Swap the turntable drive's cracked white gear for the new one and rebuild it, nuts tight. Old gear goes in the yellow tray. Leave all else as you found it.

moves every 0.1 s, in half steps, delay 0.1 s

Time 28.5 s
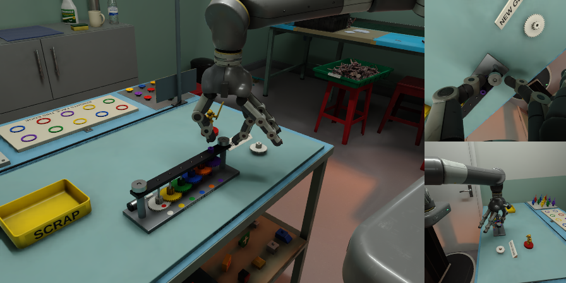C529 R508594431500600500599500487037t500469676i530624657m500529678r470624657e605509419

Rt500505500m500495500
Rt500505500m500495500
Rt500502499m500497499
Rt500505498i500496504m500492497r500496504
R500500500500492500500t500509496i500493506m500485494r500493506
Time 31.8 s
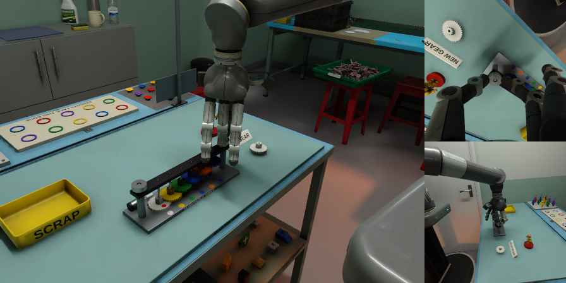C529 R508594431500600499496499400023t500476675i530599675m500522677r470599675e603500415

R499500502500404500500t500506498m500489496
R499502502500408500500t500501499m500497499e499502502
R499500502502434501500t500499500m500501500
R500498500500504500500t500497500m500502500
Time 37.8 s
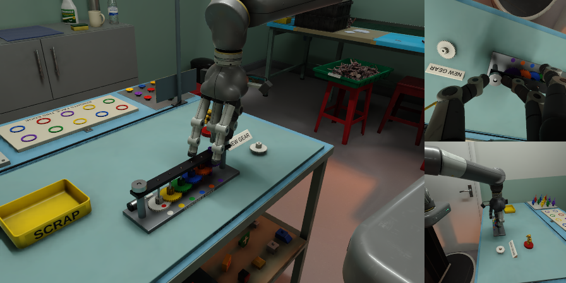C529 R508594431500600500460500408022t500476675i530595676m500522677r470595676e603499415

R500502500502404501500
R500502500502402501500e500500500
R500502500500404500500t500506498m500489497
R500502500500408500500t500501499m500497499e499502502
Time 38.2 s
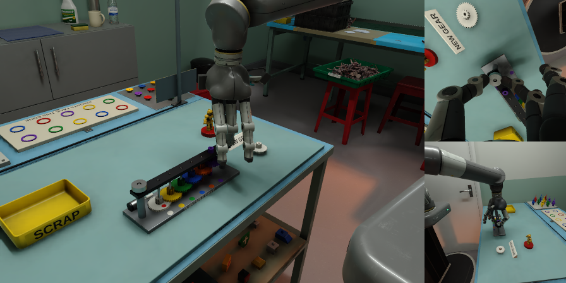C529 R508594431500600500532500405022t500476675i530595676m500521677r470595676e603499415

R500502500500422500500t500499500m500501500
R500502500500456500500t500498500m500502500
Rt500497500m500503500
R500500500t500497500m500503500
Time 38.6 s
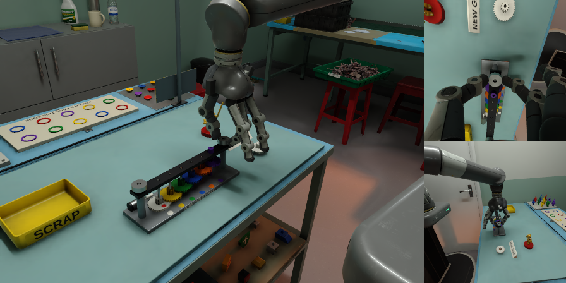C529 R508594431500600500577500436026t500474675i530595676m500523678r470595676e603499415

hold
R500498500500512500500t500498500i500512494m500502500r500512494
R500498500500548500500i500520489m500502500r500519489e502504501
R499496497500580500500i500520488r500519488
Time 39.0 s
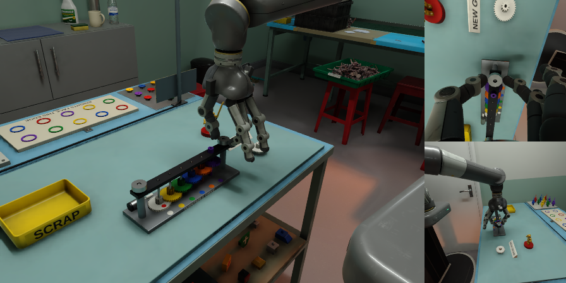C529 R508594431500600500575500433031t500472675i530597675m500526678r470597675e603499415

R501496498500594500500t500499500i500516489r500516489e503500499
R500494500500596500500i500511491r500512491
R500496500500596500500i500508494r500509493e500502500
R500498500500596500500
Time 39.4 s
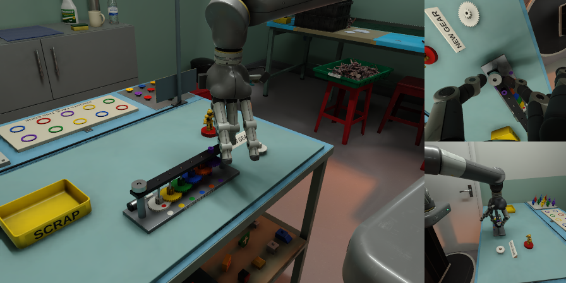C529 R508593431500600500518500402034t500470675i530620661m500528678r470619661e603499415

R500500500500594500500i500503498e499502502
R500500500500594500500
R500500500500596500500r500501499e499504502
R500500500498596499500
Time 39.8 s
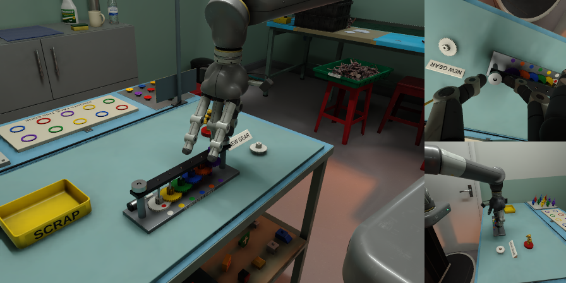C529 R508593431500600500447500415034t500470675i530625657m500528678r470624658e603499415

R500500500500594500500e499502502
R499500502500594500500i500502498
R500500500499594502500e502504501
R500500500500594500500
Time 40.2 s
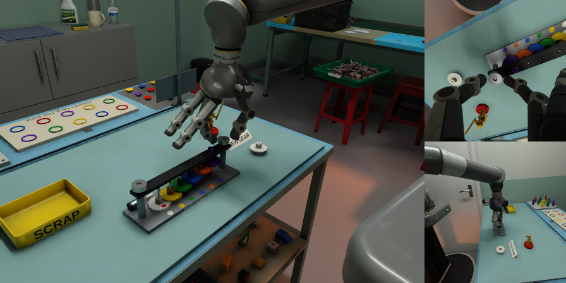C529 R508593431500600500404500472034t500470675i530623659m500528678r470625657e602499415

R500500500500596500500e502504501
R500500500500596500500
R502500501500594500500e503504502
R500500500500594500500
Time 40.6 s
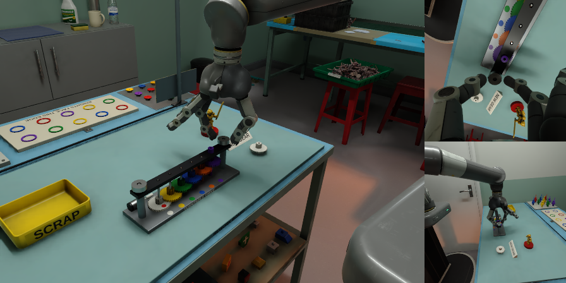C529 R508593431500600500410500543034t500470675i530623659m500528678r470625657e603499415

R500500500500596500500i500503497e503502502
R500500500500596500500
R500500500500594500500e504504500
R500500500500594500500
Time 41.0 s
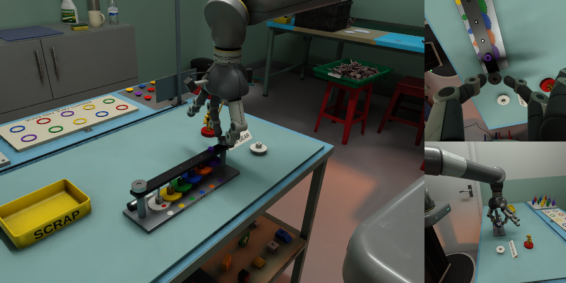C529 R508593431500600500462500592034t500470675i530623659m500528678r470625657e603500415

R501500498500594500500e504502500
R501500498500596500500
R500502500500596500500e503504502
R500504500500594500500
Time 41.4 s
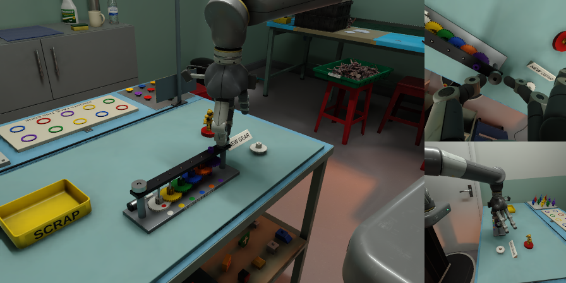C529 R508593431500600500533500594034t500470675i530622659m500528678r470625657e603500415

R500504500500594500500e503506502
R500504500500596500500
R500504500500596500500t500504500i500502498m500496500e503506502
R500502500500594500500
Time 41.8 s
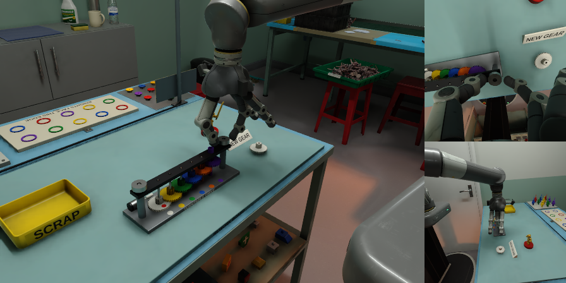C529 R508594431500600500588500548034t500470675i530622659m500528678r470625657e603501416

R501500498500582500500m500496500e503504502
R500498500500514500500t500504500m500496500
R500500500500440500500t500500501m500499500e500498500
R500500500500406500500t500502499i500502498m500496498r500497502
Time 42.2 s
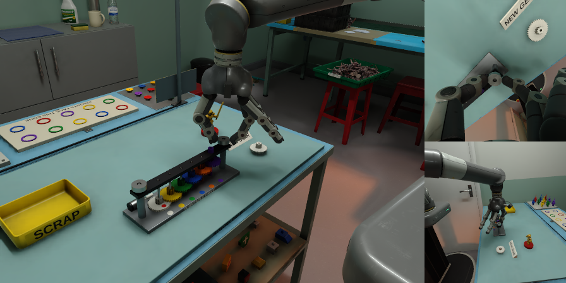C529 R508594431500600500600500503026t500474676i530621660m500523678r470625657e604502416

R500500500500402500500t500505498i500498502m500492497r500493506e501498498
R500500500502402501500t500507497i500494505m500489496r500493506
R500500500500402500500i500492506m500490497r500492506e501498498
R500498500500402500500t500507498i500491506m500490497r500492506
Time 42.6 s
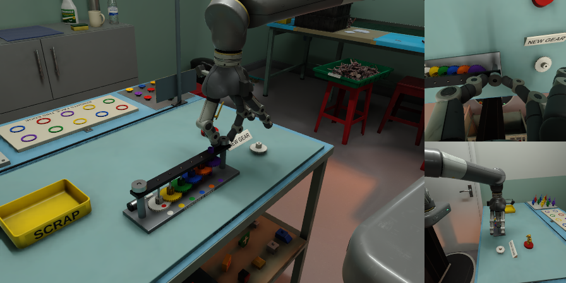C529 R508594431500600500572500569025t500474675i530619662m500523677r470619661e603501416

R500498500500404500500i500493505r500492506e500500500
R500498500500404500500i500492505r500492505
R500500500500402500500i500492505r500492505e500498500
R500498500500402500500r500492505
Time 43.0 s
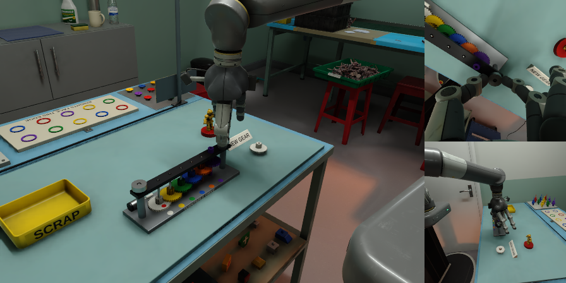C529 R508594431500600500507500600025t500474675i530609669m500522677r470610668e603500416

R500498500500402500500i500495503r500492505e500500500
R500500500500404500500i500496502r500492504
R500498500500404500500e503500499
R500498500500402500500
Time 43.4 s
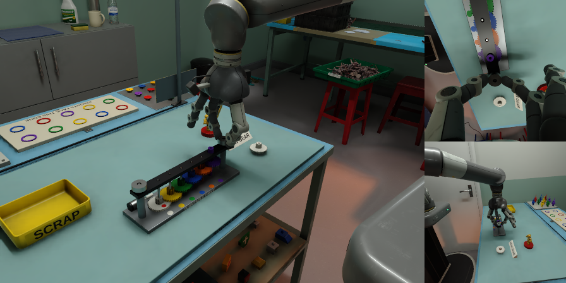C529 R508594431500600500437500578025t500474675i530602674m500522677r470600674e603500416

R500500500500402500500i500498501r500497501e500498500
R500500500500402500500
R502500501500404500500e503500499
R500498500500404500500
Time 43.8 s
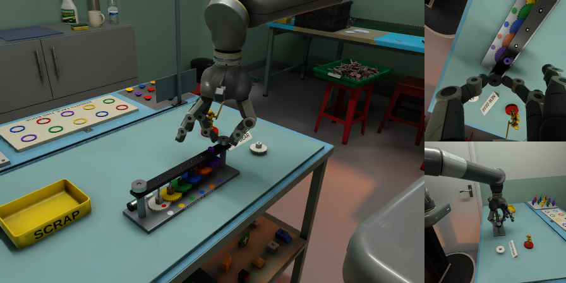C529 R508594431500600500401500514025t500474675i530599675m500522677r470596676e603500415

R500498500500402500500e500500500
R500500500502402501500
R500500500502402501500e501498498
R500498500501402498500
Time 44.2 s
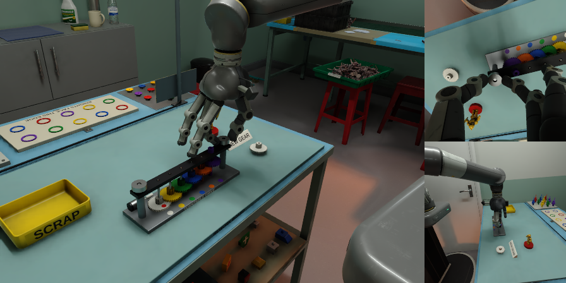C529 R508594431499600500417499444025t500474675i530599675m500523677r470595676e603499415

R500498500501404498500e500500500
R500500500500404500500
R502500501500404500500e502500501
R500498500500402500500
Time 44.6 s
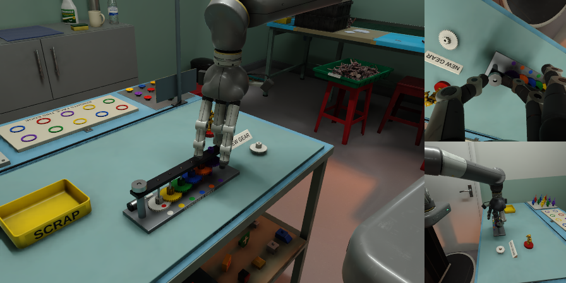C529 R508594431500600500477500403025t500474675i530599675m500523677r470595676e603499415

R500500500500402500500e503500499
R502500501500404500500t500504499i500499500m500493498
R502498501500408500500t500501500i500499500m500498500e501500498
R500498500500434500500t500499500i500501500m500501500
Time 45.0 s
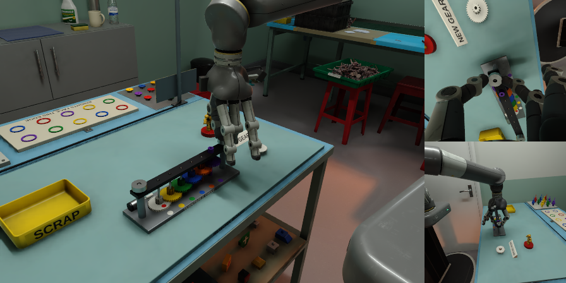C529 R508594431500600500549500413025t500474675i530598675m500523677r470595676e603499415

R500498500500506500500t500498500i500501500m500502500
R500498500500568500500t500497500m500503500e502500501
R500496500500592500500
R500496500500596500500i500508495r500510495e502502501
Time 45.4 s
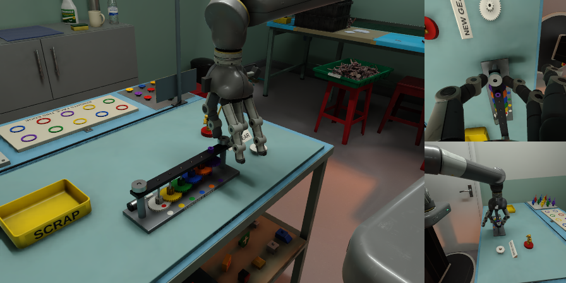C529 R508594431500600500552500415029t500472676i530599675m500525678r470595676e603499415

R500496500500596500500i500514491m500501500r500517491
R501498498500596500500t500499500i500519487m500501500r500517490e500500500
R501500498500596500500i500516489m500501500r500516489
R500500500500596500500i500512491m500501500r500513490e499502502
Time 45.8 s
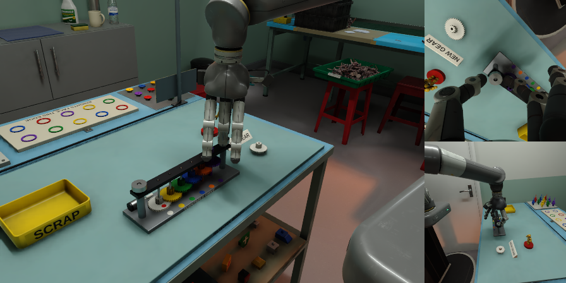C529 R508593431500600500481500402033t500470676i530611667m500527678r470609668e603499415

R500500500500596500500i500507494r500510493
R500500500500594500500r500507495e500502500
R500500500500594500500i500504496
R499500502500596500500e499502502
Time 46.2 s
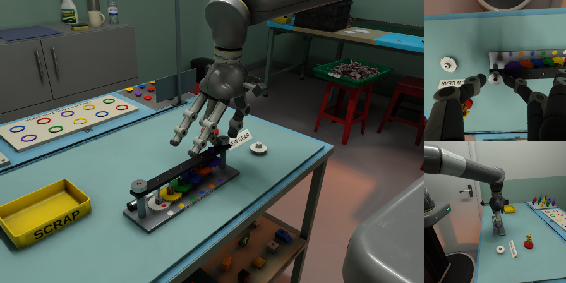C529 R508593431500600500420500439034t500470676i530621661m500528678r470624658e603499415

R500500500498596499500
R500500500499594502500e502504501
R500500500500594500500r500501499
R500500500500596500500e502502501
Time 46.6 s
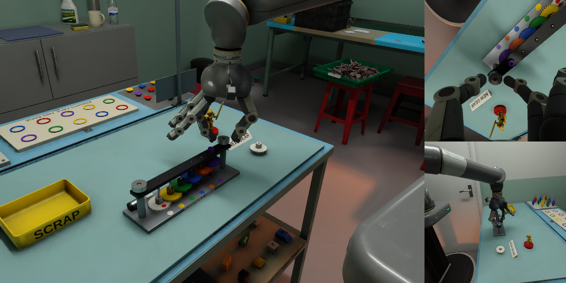C529 R508593431500600500400500508034t500470676i530621660m500528678r470624658e603499415

R500500500500596500500
R500500500500594500500r500502498e502504501
R500500500500594500500
R500500500499594502500e504502500
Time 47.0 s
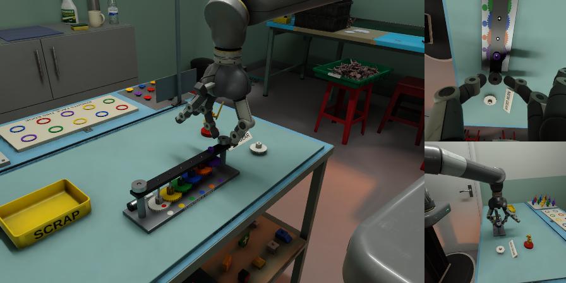C529 R508593431500600500431500573034t500470676i530621660m500528678r470623658e602499415

R500500500500596500500
R500500500500596500500e502502501
R500500500500594500500
R503500499500594500500e503504502
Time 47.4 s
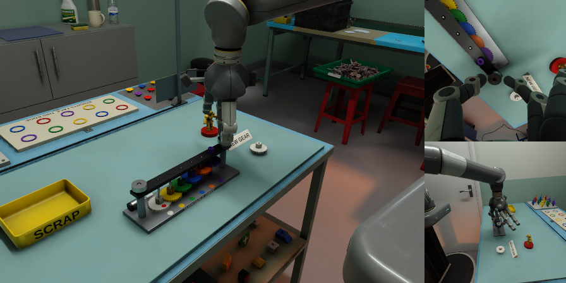C529 R508593431500600500497500600034t500470676i530621660m500528678r470623659e603499415

R501500498500596500500
R500502500500596500500e503506502
R500504500500594500500
R500504500500594500500e502504501
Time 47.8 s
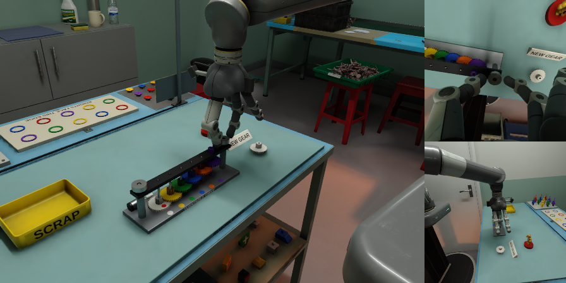C529 R508593431500600500565500576034t500470676i530621660m500528678r470623659e603500415

R500502500500596500500t500505500i500503497m500495500r500502498
R500502500500596500500e502504501
R500500500500588500500t500505500m500495500
R500500500500554500500t500501500m500499500
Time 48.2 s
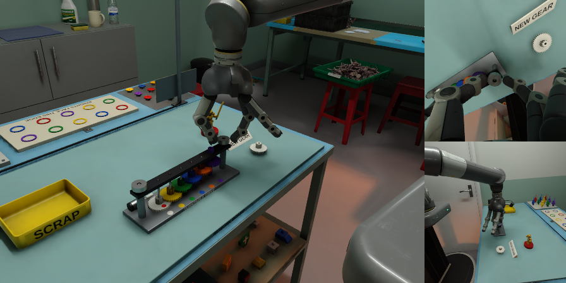C529 R508594431500600500599500513029t500473676i530621660m500525678r470622659e603500416

Rt500503498i500503497m500495498r500501499
R500500500500502500500t500506498i500499501m500491497r500497502
Rt500507497i500495504m500489496r500493505
R500500500500492500500t500507498i500493506m500490497r500492506
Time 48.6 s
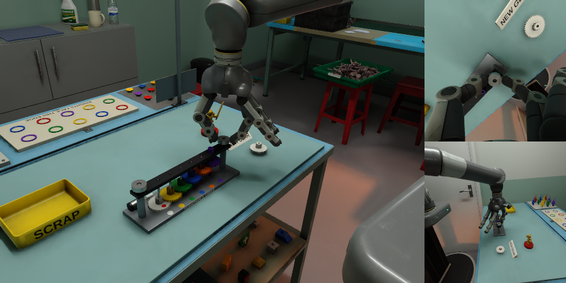C529 R508594431500600500599500489026t500474675i530619662m500523678r470620661e603500415

R500498500500458500500t500508498i500492506m500490497r500495504e502502501
R500498500500422500500t500507498i500493505r500498501
R500498500500406500500e502500501
R500498500502402501500i500499501r500499500
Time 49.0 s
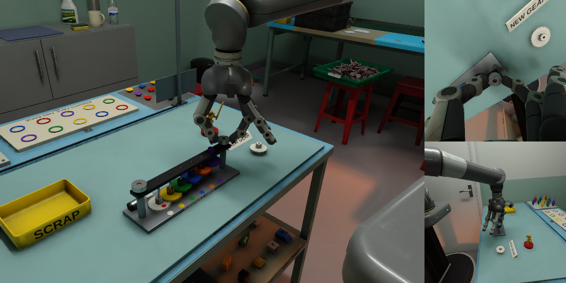C529 R508594431500600500598500520024t500475675i530610669m500522677r470609670e603500415

R500500500500402500500r500495503e501498498
R500498500500402500500i500501499m500489497r500493504
R500498500500402500500e502502501
R502498501500402500500i500499500r500495502
